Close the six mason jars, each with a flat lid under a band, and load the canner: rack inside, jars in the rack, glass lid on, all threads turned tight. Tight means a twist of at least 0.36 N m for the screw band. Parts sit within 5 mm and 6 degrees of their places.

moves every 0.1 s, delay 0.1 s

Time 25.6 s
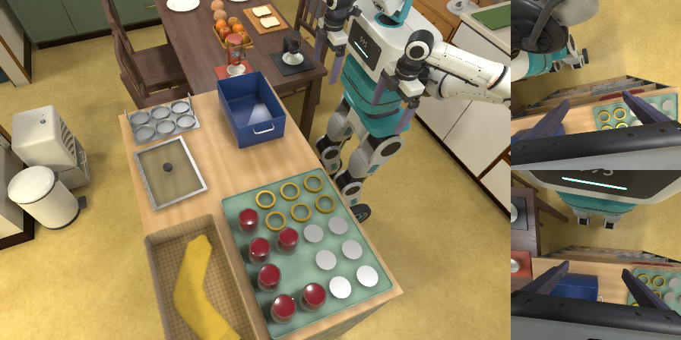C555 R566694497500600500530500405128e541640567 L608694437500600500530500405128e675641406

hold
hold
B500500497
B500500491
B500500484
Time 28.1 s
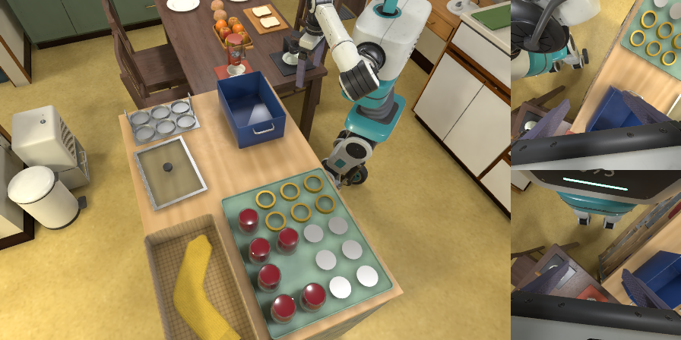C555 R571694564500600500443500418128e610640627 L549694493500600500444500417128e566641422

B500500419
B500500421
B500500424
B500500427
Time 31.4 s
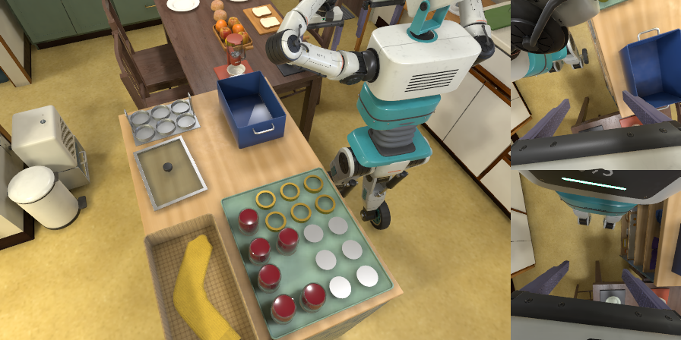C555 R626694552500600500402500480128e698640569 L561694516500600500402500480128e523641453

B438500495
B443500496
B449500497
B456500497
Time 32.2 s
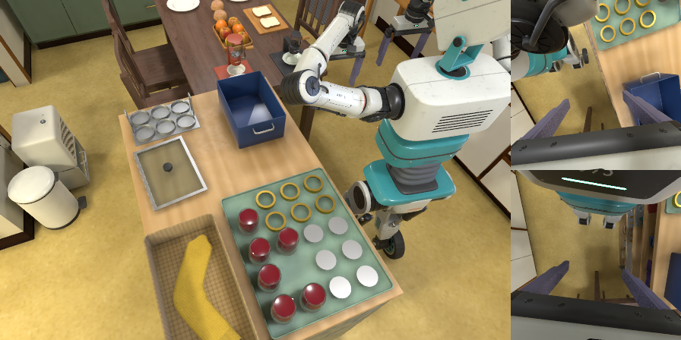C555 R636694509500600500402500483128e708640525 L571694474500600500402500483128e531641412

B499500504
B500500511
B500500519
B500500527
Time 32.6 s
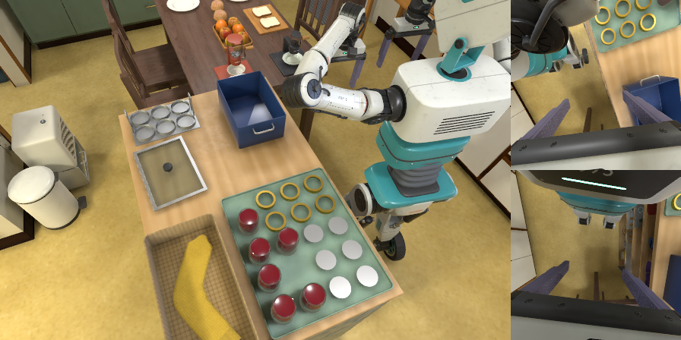C555 R635694508500600500402500481128e707640524 L570694472500600500402500481128e531641409

B500500534
R499500500 B499500541
L500500499 B499501548
B500501555
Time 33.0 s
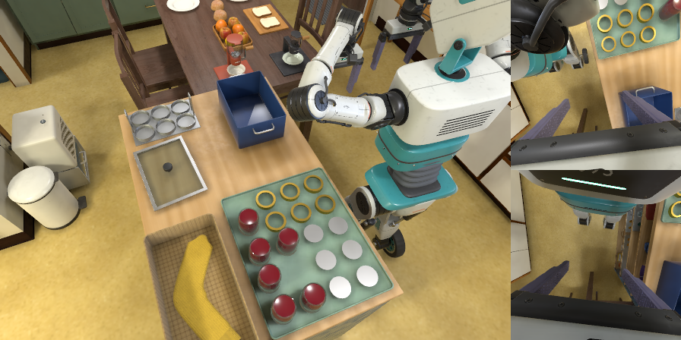C555 R627694505500600500404500472128e698640529 L567694463500600500404500471128e534641397

L499500499 B500500560
B500499565
B500500570
B500500574
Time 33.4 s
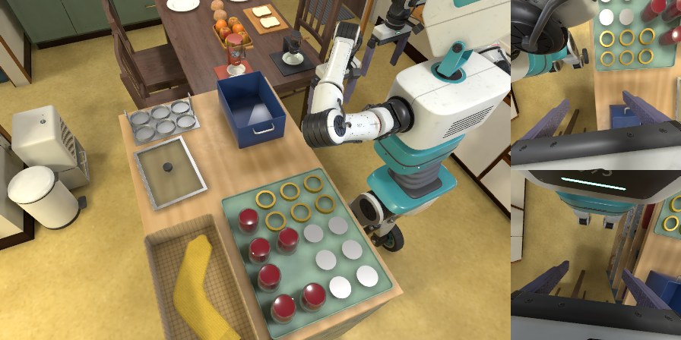C555 R616694500500600500410500457128e679640535 L563694449500600500410500457128e543642375

B500500577
B500500579
B500500581
B500500582
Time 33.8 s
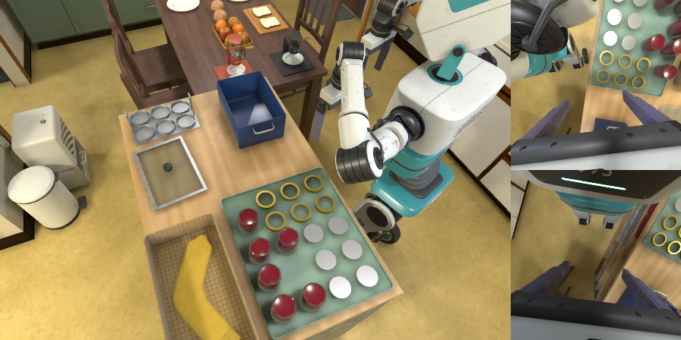C555 R601694487500600500424500435128e655640537 L562694424500600500424500435128e560642351

B500500582
B500500581
B500500580
B500500578
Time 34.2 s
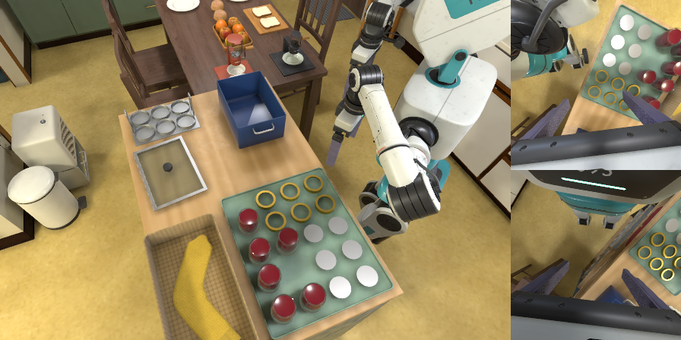C555 R589694472500600500443500418128e629640534 L568694401500600500443500418128e583642329

B500500575
B500500571
R500500500 B500500567
B500500562
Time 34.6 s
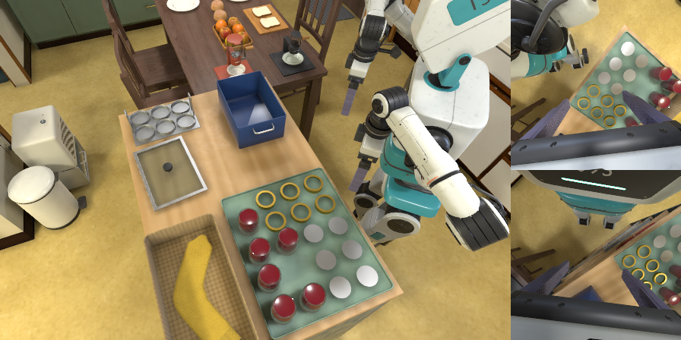C555 R582694456500600500463500407128e607640525 L577694382500600500463500407128e609642316

B500500557
B500500551
B500500544
B500500537
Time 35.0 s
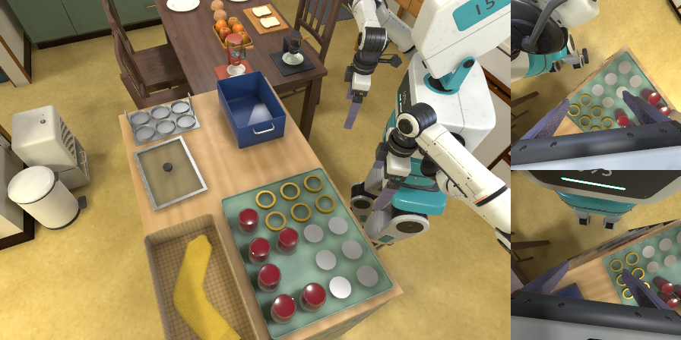C555 R580694444500600500478500402128e591640515 L587694370500600500478500402128e631642309

B500500529
R500500501 B500500522
L500500501 B500500514
L499500501 B500500507
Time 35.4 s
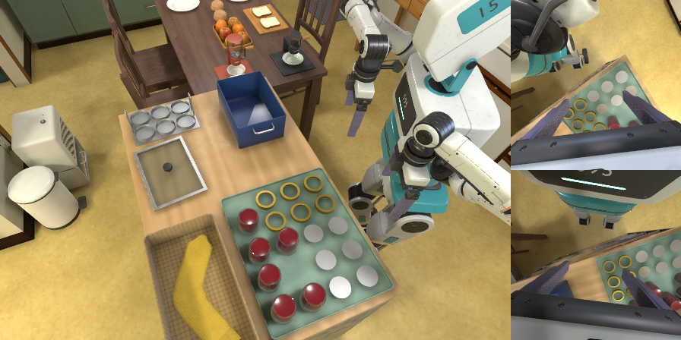C555 R579694436500600500489500401128e584640509 L594694363500600500489500401128e643642308

hold
hold
hold
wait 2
L500500499500498500500
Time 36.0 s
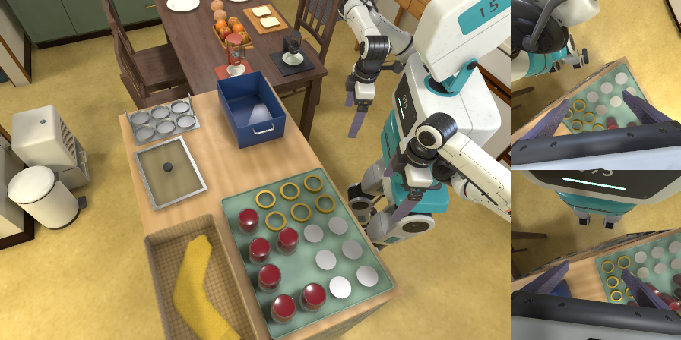C555 R579694434500600500491500400128e583640508 L595694362500600500491500400128e644641308

L499501498501495500500
L498503497502491500500
L498504496503488501500
L497505496504484501500e501516492
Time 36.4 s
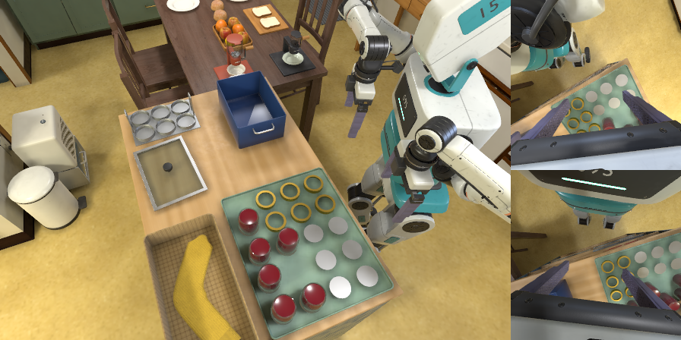C555 R579694434500600500491500400128e583640508 L594694361500600502501502400128e645643307

L496506495504480500500e499519491
L495508495505478499500e498521491
L495510496506476498500e498523491
L494511497506474497500e496523491
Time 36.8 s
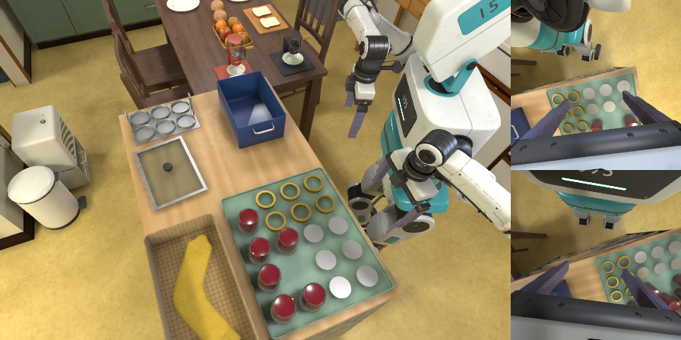C555 R579694434500600500491500400128e583640508 L592698359498600510531510406128e645651303

L493512498505472497500e492526491
L492513500505471496500e489527492
L492515503505471494500e485527493
L491516505505471493500e482526495
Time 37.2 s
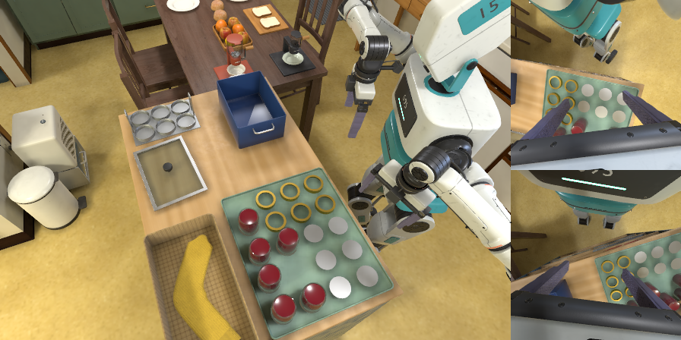C555 R579694434500600500491500400128e583640508 L589703359498598518569514429128e642662299

L490515507503472493500e480525495
L490514508502472493500e476523497
L490514510500473492500e473520500
L489514512499474492500
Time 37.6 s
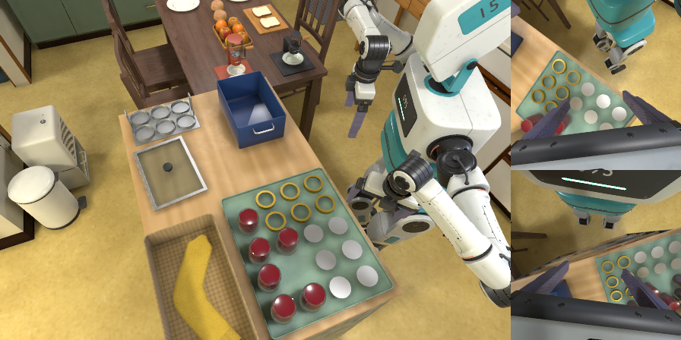C555 R579694434500600500491500400128e583640508 L585710362501598522593507465128e633673297

L490513512498475493500e472513503
Re500500500 L490511511496476494500e473507505
L490510511495477495500e473503507
Re500501500 L489508511493476496500e471500508
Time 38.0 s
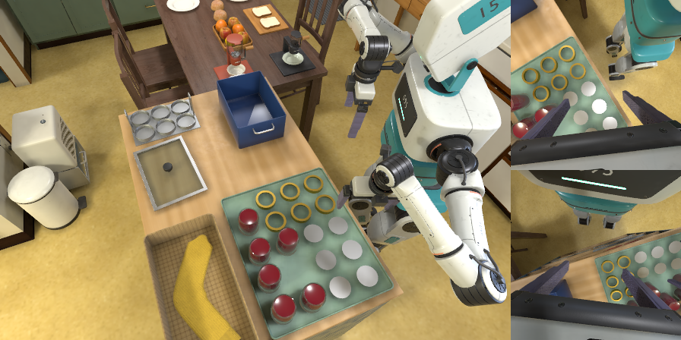C555 R579694434500600500491500400128e583640508 L581715367503598519600497500128e621679299

L491508509493479497500e475497509
L492506506493482499500e480497507
L493505505494484500500e482495508
L494504504494485500500e484492508
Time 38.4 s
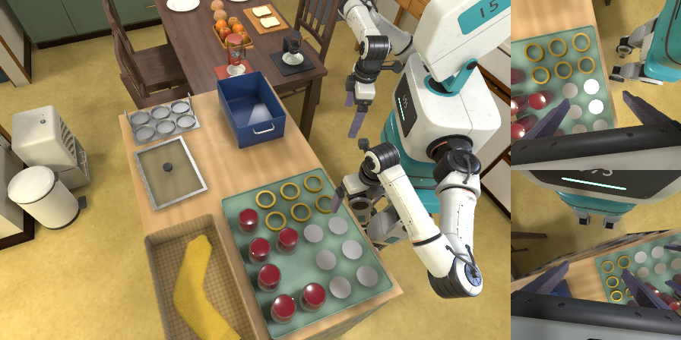C555 R579694434500600500491500400128e583640508 L576718371503600509595495531128e609678302

L494503503494487501500e486494506
L495502502496490501500e491493505
L497501501497493501500
L498500500498495501500
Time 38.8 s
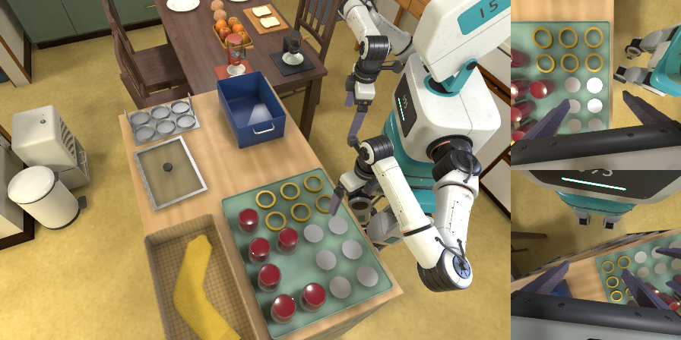C555 R579694434500600500491500400128e583640508 L574719372501600502588498548128e603675305

L499501500
hold
L500500500500500500500
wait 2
R494504502499505494476 L500509500500490500460
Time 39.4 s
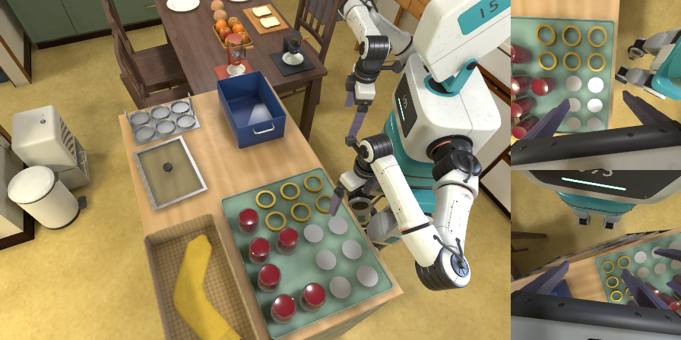C555 R579694434500600500491500400128e583640508 L574720372500600500586500551128e602674306

R486508504498511487500 L500520500500478500460
R478512505496516481500 L499532500500467500460
R473515506494520477500 L499540500500460500500
R471517507491522475500 L500547500500469500477
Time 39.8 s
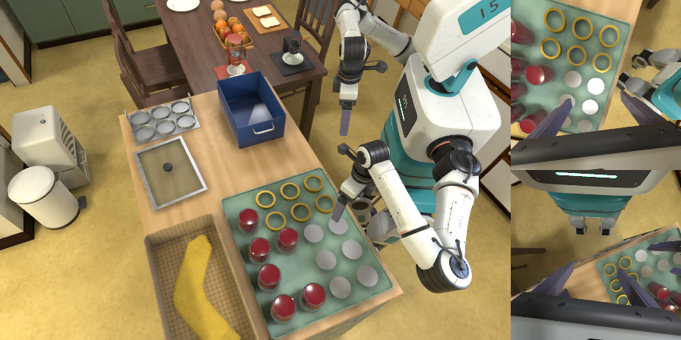C555 R573697436517598495476500403104e580647510 L574728372500600500567500575107e603677305

R470517508489523475500 L500550501500483501500
R469517507486523476500 L500544501500493501500
R469517507484523477500 L500532500
R469517507482523479500e502538523 L500517500
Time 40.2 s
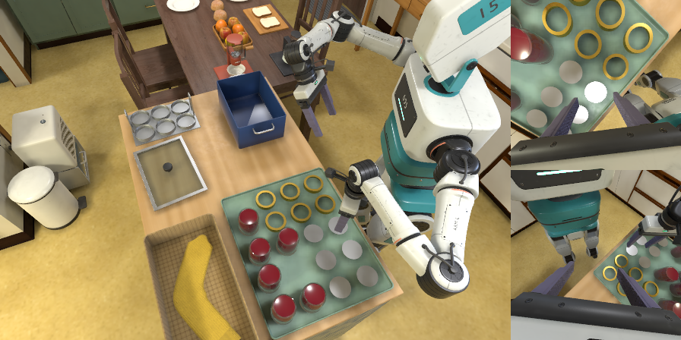C555 R560704439547582468444500417104e576664517 L574748372500600500540500592084e605683304

R469516506481523481500
R469516506479523482500
R469516506477523484500
R468515506476523487500
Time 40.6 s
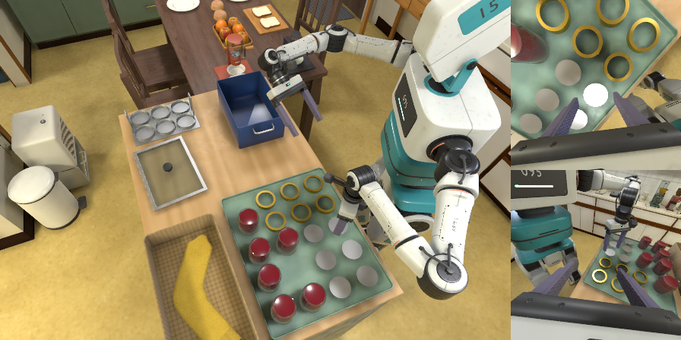C555 R547712442550552431419500441104e577682526 L574753372500600500540500592084e605684304

R470514506476522489500
R475512506480518492500
R482509504486513495500
R491504502492507498500
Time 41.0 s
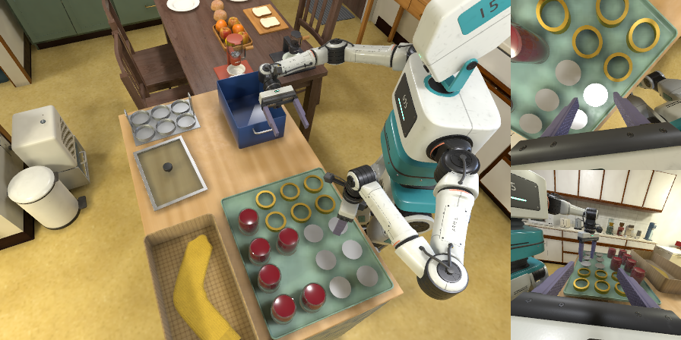C555 R534718445530516406405500470104e584701533 L574753372500600500540500592084e605684304

hold
hold
R500501499
hold
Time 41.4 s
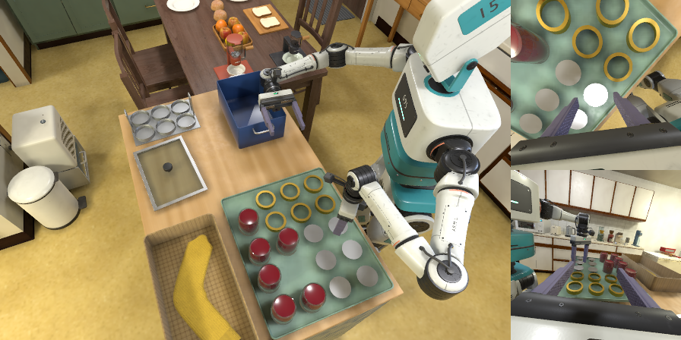C555 R531719446524508403403500476104e586704534 L574753372500600500540500592084e605684304

R500500500 L500501500
L500509500
L499517500
L499519499e499502501
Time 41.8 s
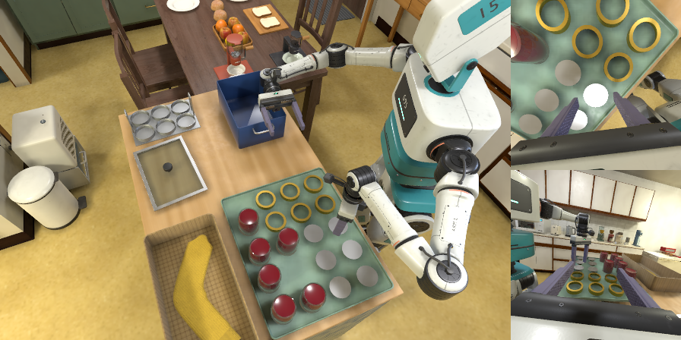C555 R531719445524508403403500476104e586704534 L574754372500600500540500592084e605684304

L500517500
L500510500
L500504500500500500477
hold
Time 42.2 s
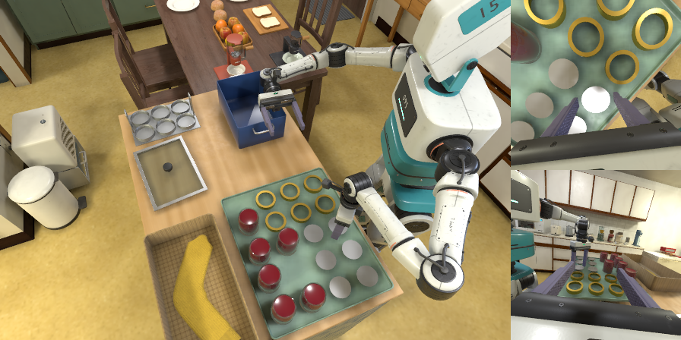C555 R531719446524509403403500476104e586704534 L574761372500600500540500592084e605685304

hold
hold
hold
hold
L499498500500500500494
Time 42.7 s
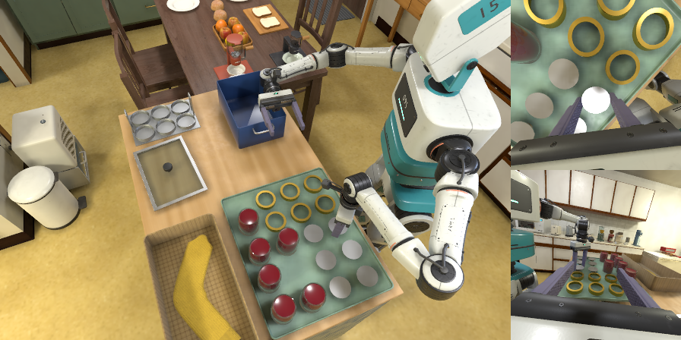C555 R531719445524509403403500476104e586704534 L573761372500600500540500592065e605686304

L496486499500498500500
L490472496500493500500
L475465490500481500500
L459464485500470500500
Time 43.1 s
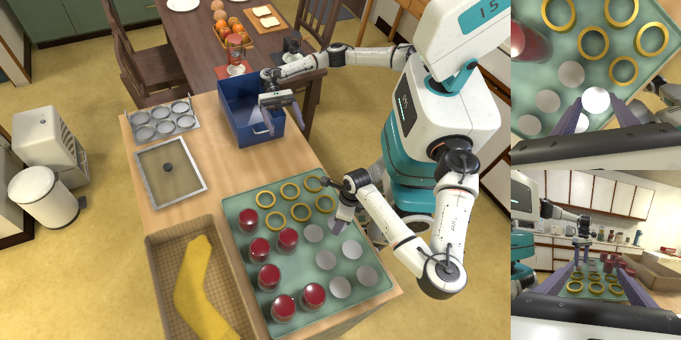C555 R531719445524508403403500476104e586704534 L570753371500600500532500595065e605684304

L448469481500463499500
L442475479500458500500
L440479478499456501500e477493512
L442481478499458501500e475492515
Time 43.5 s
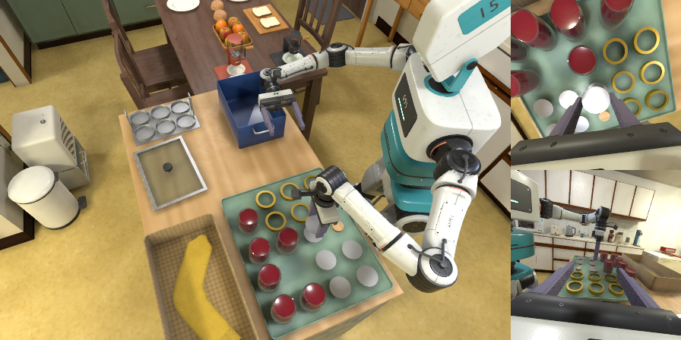C555 R531719445524509403403500476104e586704534 L547740362501600501474499596065e599681307

L451485481499465501500e479495515
L464490486499474501500e484495512
L481495493499486501500
hold
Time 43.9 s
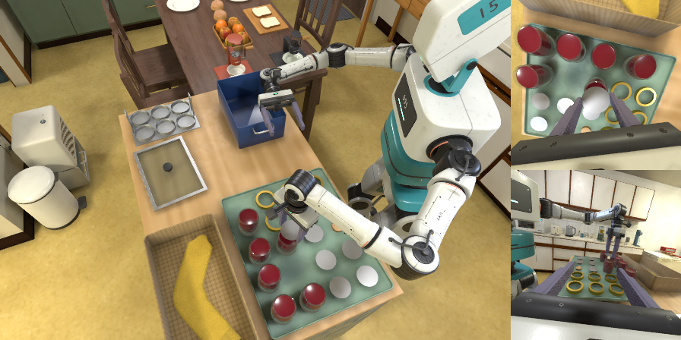C555 R531719445524509403403500476104e586704534 L528734356501600501432500574065e590678313

L500500499
hold
L500502499
L500509499
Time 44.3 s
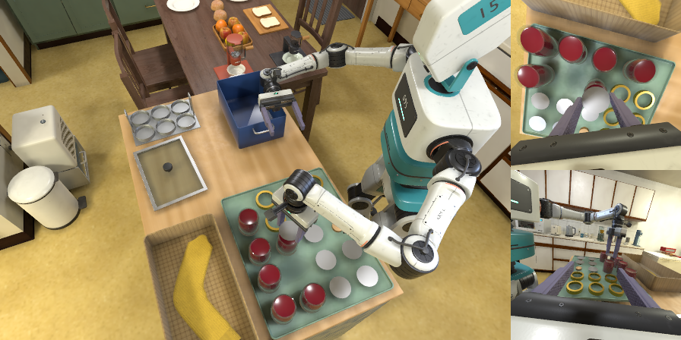C555 R531719445524509403403500476104e586704534 L527734355500600500432500573065e589678314

L500516499
L500518500
L500515500
L500509500
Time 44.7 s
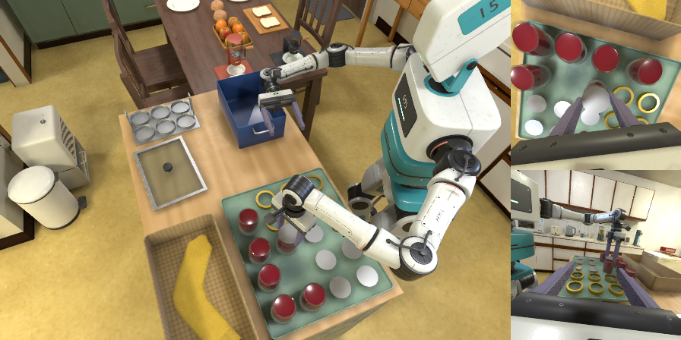C555 R531719445524509403403500476104e586704534 L527740355500600500432500573065e589680313

L500504500500500500511
L500501500
hold
hold
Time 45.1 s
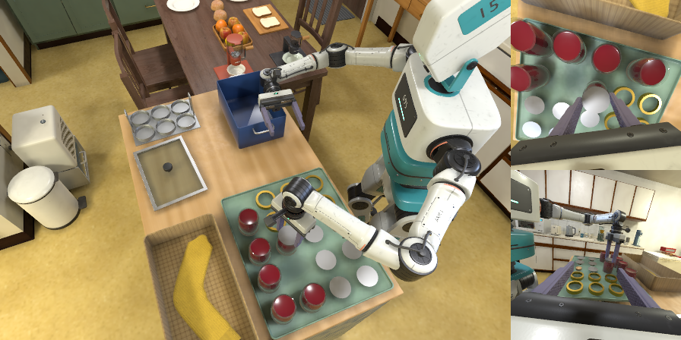C555 R531719445524509403403500476104e586704534 L527742355500600500432500573067e590681313

hold
hold
L500498501
L501491503
L504484508500499500500
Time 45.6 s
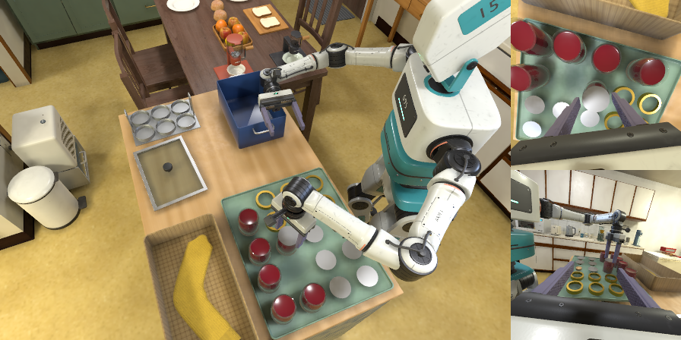C555 R531719445524509403403500476104e586704534 L528741355500600500432500573076e590681313

L510488520500496500500
L516497533500494500510
L520506543500493500500
L523512550500492500500
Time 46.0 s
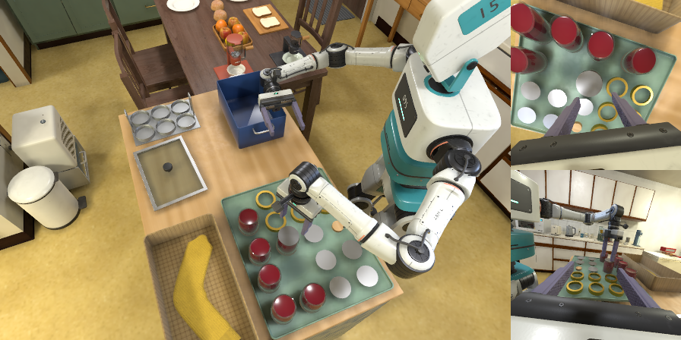C555 R531719445524509403403500476104e586704534 L533738366500600500427500568076e588680315

L526515553500491500500
L526516553500491499500
L525517553501491499500e478506524
L525517553501491500500e477505528
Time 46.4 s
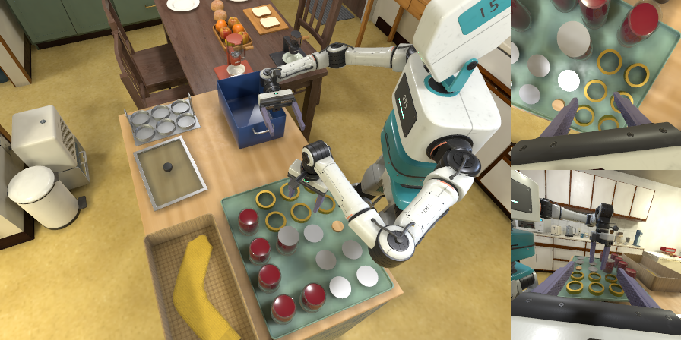C555 R531719445524509403403500476104e586704534 L544744389500600499419500558086e580682322

L525516552501491500500
L523516548500492499500
L519513539500494499500
L514509528501495500500
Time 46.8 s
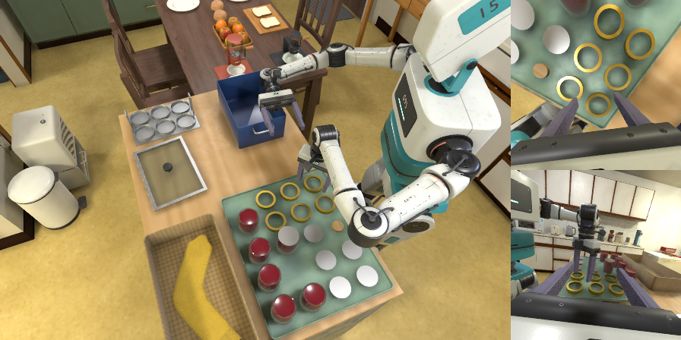C555 R531719445524508403403500476104e586704534 L555751411500600499412501548086e570685336

L507504515
hold
hold
hold
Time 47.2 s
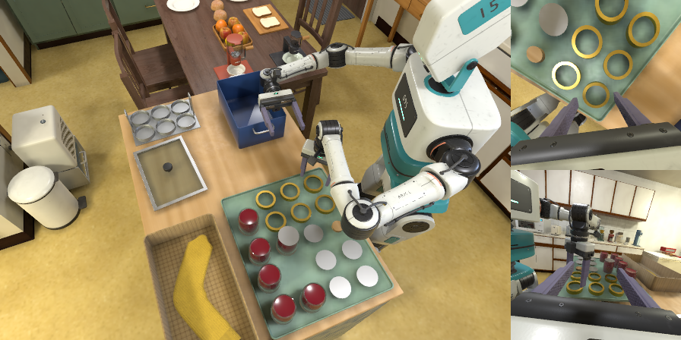C555 R531719445524509403403500476104e586704534 L557753416500600500410500544086e567687342

L500511500
L500521500
L499523500
L499520500
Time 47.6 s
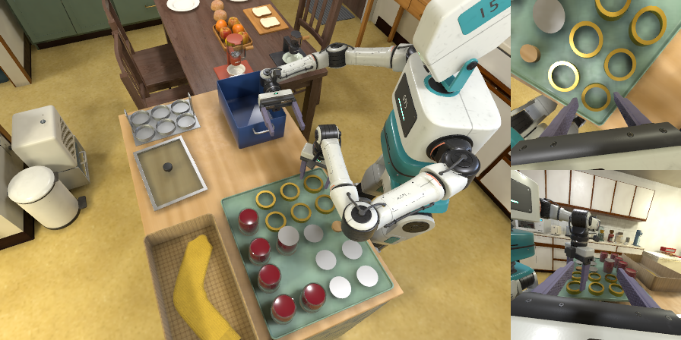C555 R531719445524509403403500476104e586704534 L557759416500600500410500545086e568690342

L500512500
L500505500500500500481
hold
hold
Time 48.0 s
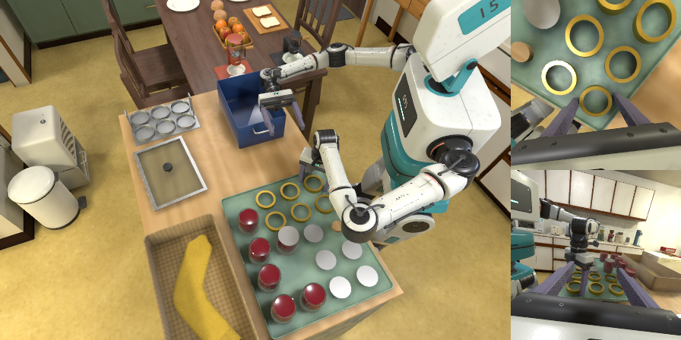C555 R531719445524509403403500476104e586704534 L557763416500600500410500545086e568693342

hold
hold
hold
L500497500
L500486499500499500493
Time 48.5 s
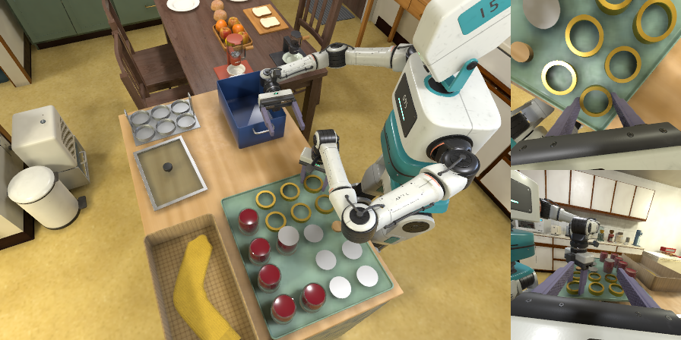C555 R531719445524509403403500476104e586704534 L557763416500600500410500545073e568693342

L499473497500498500504
L495462490500495500500
L490457479500490500500e507476482
L483464464500483500500e514477473
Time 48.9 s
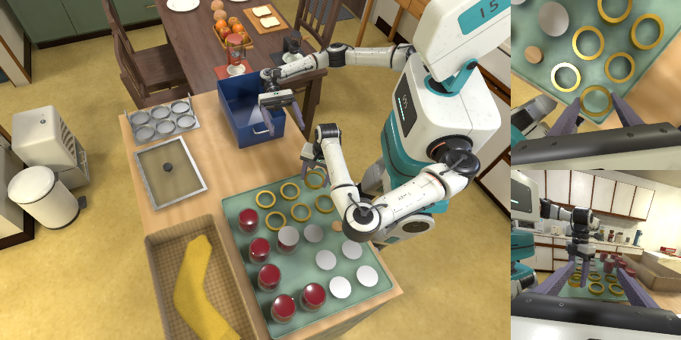C555 R531719446524508403403500476104e586704534 L557755415500600500409500542073e568688340

L478474453500478499500e520487468
L474484446500474499500e524493466
L472490443499472500500
L472493441499472500500
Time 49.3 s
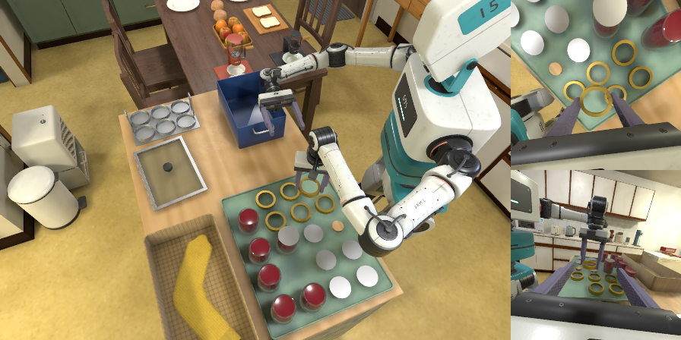C555 R531719445524509403403500476104e586704534 L548741398500600501401500516073e577681326

L472493442499472500500
L472493443499472500500
L473494445499474501500
L478495455499479501500
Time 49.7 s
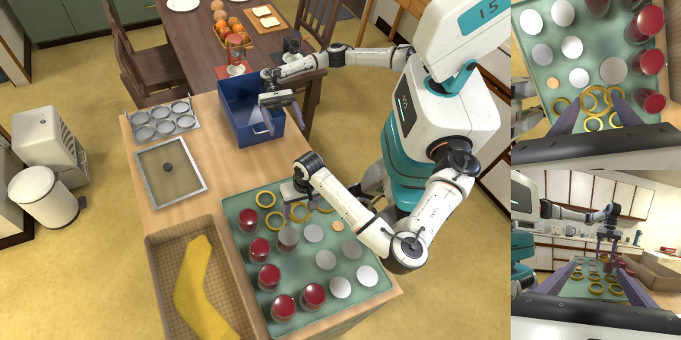C555 R531719445524509403403500476104e586705534 L534737370501600501405501468073e586680316

L485496467499485501500
L492498483499492500500
L497499495499497500500
hold
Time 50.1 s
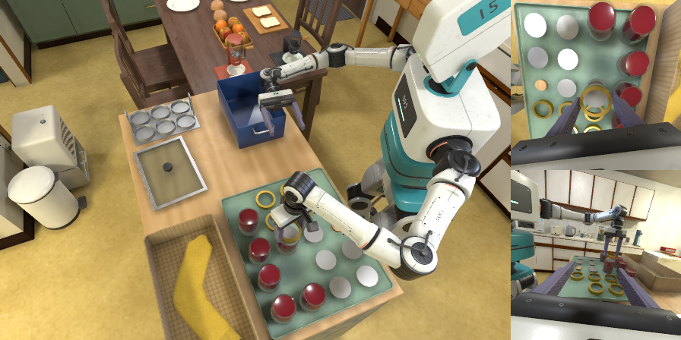C555 R531719445524509403403500476104e586705534 L527735355500600501416501446073e589680314

hold
hold
hold
L501508500
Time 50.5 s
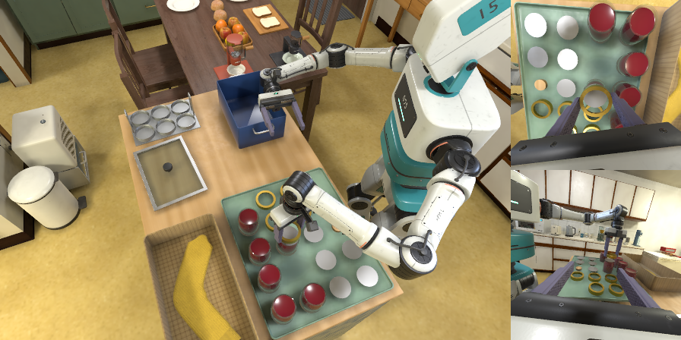C555 R531719445524509403403500476104e586705534 L527735355500600500416500446073e589679314

L502514500500502500500
L501514500500508500500
L500510500501516500500
L500507500500525500500
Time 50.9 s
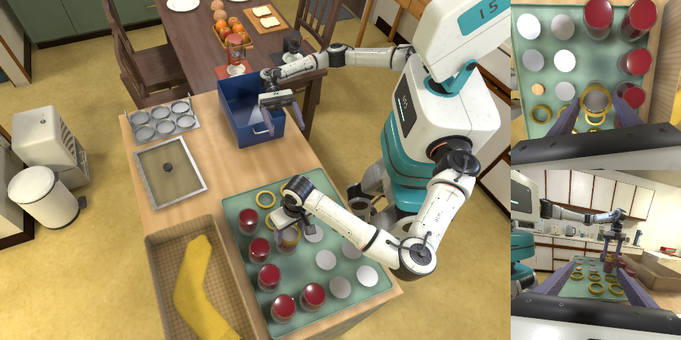C555 R531719445524509403403500476104e586705534 L528740355500600500412500453073e589681313

L500505500500531501500e501498499
L500504500500535501500
L500503500500538500500
L499504500500545500500
